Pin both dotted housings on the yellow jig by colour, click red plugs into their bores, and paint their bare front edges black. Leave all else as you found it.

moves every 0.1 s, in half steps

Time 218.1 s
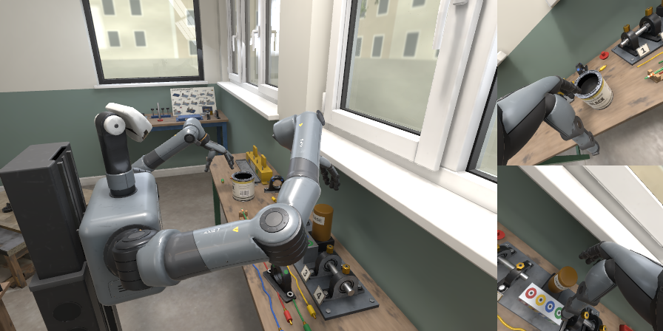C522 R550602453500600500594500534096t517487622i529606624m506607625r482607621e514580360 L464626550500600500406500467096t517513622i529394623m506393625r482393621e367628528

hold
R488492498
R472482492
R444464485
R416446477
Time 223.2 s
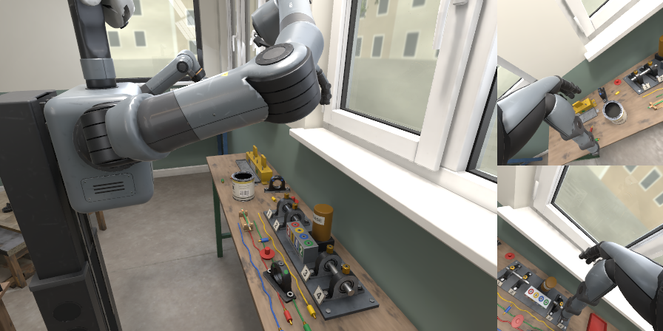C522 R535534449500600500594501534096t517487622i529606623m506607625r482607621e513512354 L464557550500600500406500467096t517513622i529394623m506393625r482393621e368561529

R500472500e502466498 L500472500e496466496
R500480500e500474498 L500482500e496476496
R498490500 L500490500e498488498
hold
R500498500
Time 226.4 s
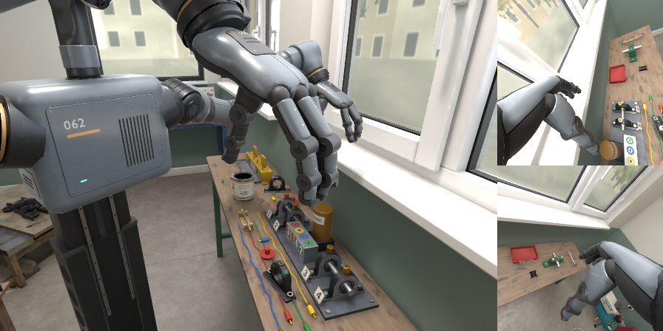C522 R504530318499600500577501436096t517487622i529606623m506607625r482607621e411507289 L555554430500600500424500565096t517513622i529394623m506393625r482393621e488555503

B500500435
B500500441
L500500502 B500500447
B500500453
B500500459
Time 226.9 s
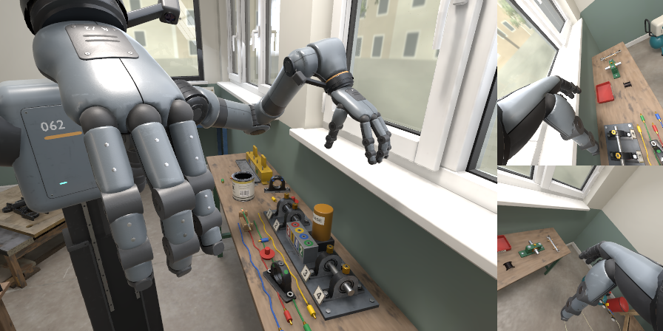C522 R481530298500600500561501421096t517487622i529606623m506607625r482607621e384507291 L556554397500600500440500580096t517513622i529394623m506393625r482393621e506555483

R502498502 B500500465
L500500502 B500500473
B500500480
R502500502 L500500504 B500500488
hold
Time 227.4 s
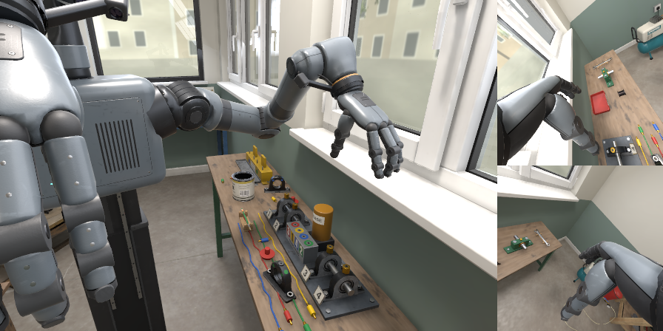C522 R470530291500600500553501415096t517487622i529606623m506607625r482607621e373507293 L554554382500600500448500585096t517513622i529394623m506393625r482393621e512555473

R502500502 B495500500
L502500502 B486500501
B475500501
B466500500
B457500500
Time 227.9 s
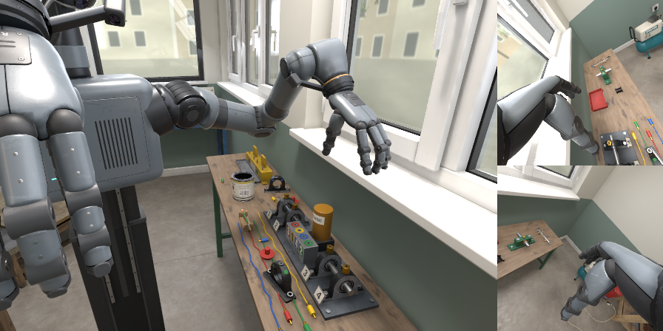C522 R466531299499600501553501415096t517487622i529606623m506607625r482607621e368507302 L550554390499600500448499585096t517513622i529394623m506393625r482393621e507555481

B450500500
B444500500
B440500500
B436500500
B433500500
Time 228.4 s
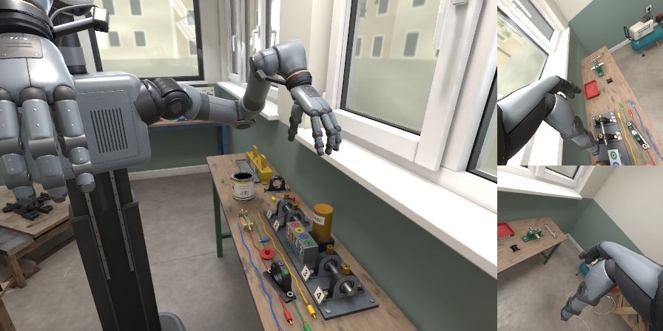C522 R449530327499600501553501415096t517487622i529606623m506607625r482607621e352507329 L533554418500600500448500585096t517513622i529394623m506393625r482393621e490555508

B433500499
B434500499
B436500499
B441500500
B448500500
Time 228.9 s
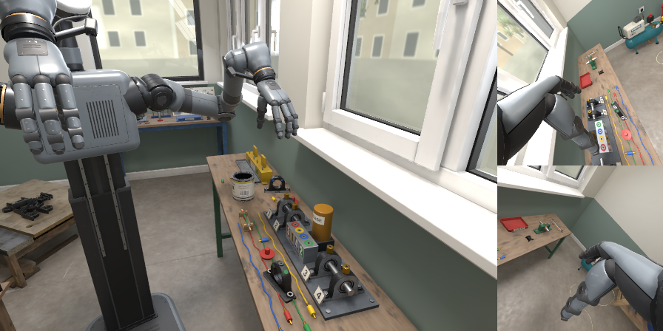C522 R430530358500600500553500415096t517487622i529606623m506607625r482607621e333507359 L514554449500600500448500585096t517513622i529394623m506393625r482393621e472555538

B455500500
B462500500
B471500500
B481500500
B491500500
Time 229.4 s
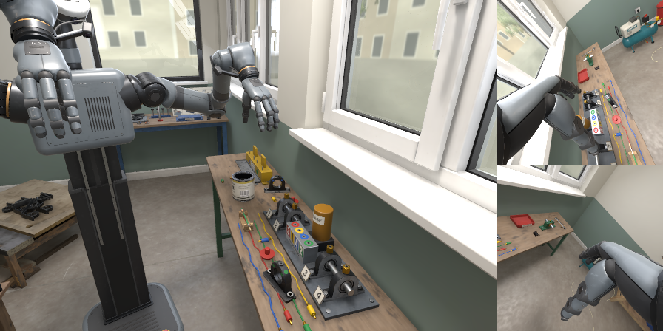C522 R420530374500600500553500415096t517487622i529606623m506607625r482607621e323507375 L503553465500600500448500585096t517513622i529394623m506393625r482393621e462555554

B498500503
B501500510
B501500519
B500500529
R500496508 L498498508 B499500538
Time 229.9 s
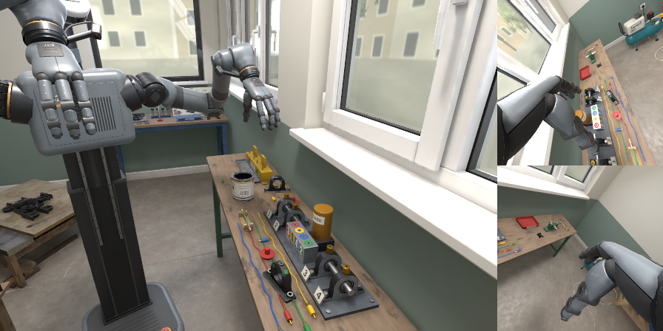C522 R426530376499600501557501418096t517487622i529606623m506607625r482607621e328507374 L505554471500600500444500583096t517513622i529394623m506393625r482393621e459555560

B500500546
L500500504 B500500552
R504502498 B500500558
L502500498 B500500563
L500500502 B500500568
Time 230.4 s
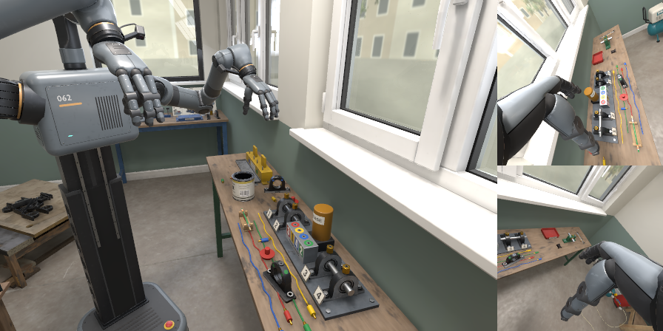C522 R448530394499600500573501431096t517487622i529606623m506607625r482607621e354507371 L506554503500600500428500569096t517513622i529394623m506393625r482393621e442555580

R498498504 B500500573
B500500577
B500500580
B500500581
B500500582
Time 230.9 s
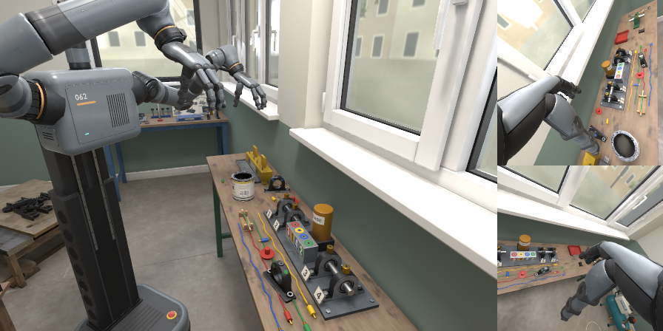C522 R473530426499600500589501455096t517487622i529606623m506607625r482607621e389507376 L496554547500600500411500546096t517513622i529394623m506393625r482393621e413556601

L498498500 B500500581
B500500579
B500500578
B500500573
B500500569
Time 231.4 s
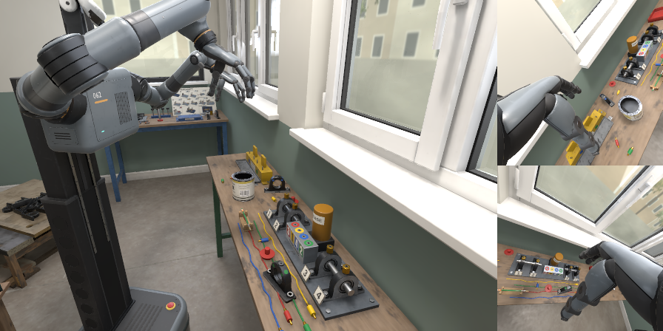C522 R487530464499600500599501484096t517487622i529606623m506607625r482607621e422507392 L474554587500600500401500517096t517513622i529394623m506393625r482393621e379556614

B500500563
B500500557
L500500498 B500500549
B500500542
B500500535
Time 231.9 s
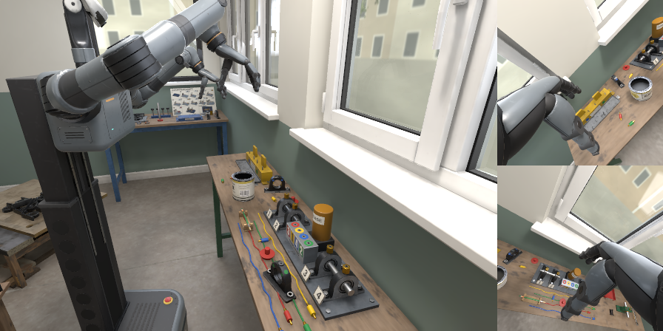C522 R490530492499600500600501505096t517487622i529606623m506607625r482607621e441507408 L452554609500600500400500496096t517513622i529394623m506393625r482393621e353556616

R500500496 L502498498 B500500526
B500500517
R500500496 L502500496 B500500508
hold
hold
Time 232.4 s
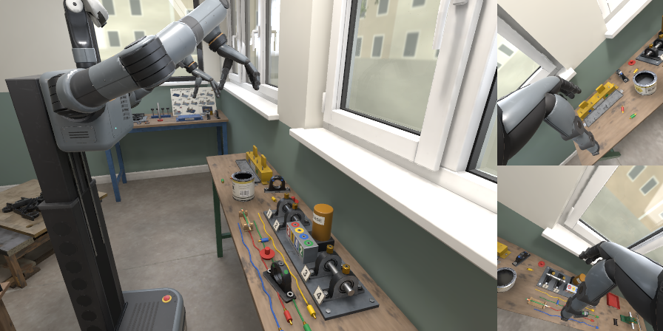C522 R490530499499600500599501511096t517487622i529606623m506607625r482607621e446507413 L445554615500600500400500490096t517513622i529394623m506393625r482393621e346555616

hold
hold
hold
R500502500 L500502500
R500512500e500512500 L500510500e500512500
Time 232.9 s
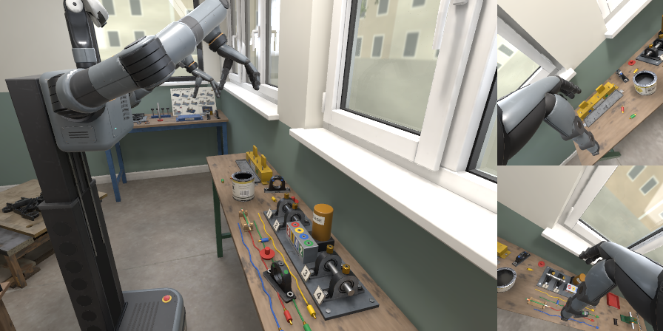C522 R490530499499600500599501510096t517487622i529606623m506607625r482607621e446507412 L445554614500600500400500491096t517513622i529394623m506393625r482393621e346555616

R500528498e500528500 L500528500e500528500
R500542500e500540500 L500542500e498540500
R500546500e500544500 L500548500e498546498
R500548500e500546498 L500548500e498546498
R500540500e500540500 L500540500e500540500
